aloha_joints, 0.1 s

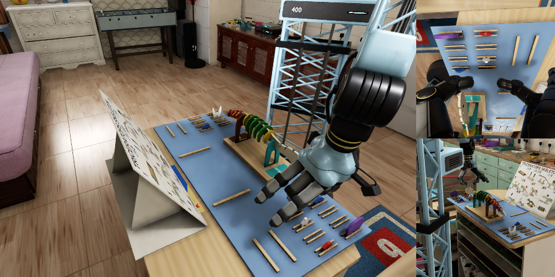R joints -27 69 -22 79 22 44 40, 780 152 900, -11 -12 -99, 77 -64 -1, 44, tips 0 -35 158, 30 124 157, 0 32 160, -30 124 157. Torso joints 728. Base. Camera 1263 129 1348, -74 -38 -56, -46 89 -1
[-0.475, 1.200, -0.376, 1.380, 0.392, 0.771, 0.692, 0.29, 0.000, -0.035, 0.158, 0.030, 0.124, 0.157, 0.000, 0.032, 0.160, -0.030, 0.124, 0.157, 0.728, 0.000, 0.000, 0.000]

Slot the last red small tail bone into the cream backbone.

[-0.481, 1.288, -0.373, 1.222, 0.400, 0.822, 0.751, 0.29, 0.000, -0.035, 0.158, 0.030, 0.124, 0.158, 0.000, 0.033, 0.160, -0.030, 0.124, 0.157, 0.728, 0.000, 0.000, 0.000]
